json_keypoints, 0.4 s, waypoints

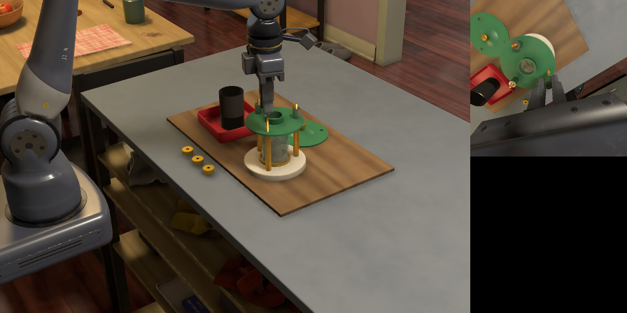R 496 -163 182, 0 -1 -100, -35 -94 1, 14. Base. Camera -214 -1224 842, 44 73 -52, 85 -53 -4
{"arm": {"points": [496.0, -162.0, 301.9, 501.8, -146.7, 181.8, 489.9, -178.5, 182.0]}, "base": [0.0, 0.0, 0.000]}

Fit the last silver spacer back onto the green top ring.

{"arm": {"points": [495.9, -162.3, 293.7, 499.1, -153.6, 173.6, 492.3, -172.4, 173.7]}, "base": [-0.1, 0.0, 0.000]}
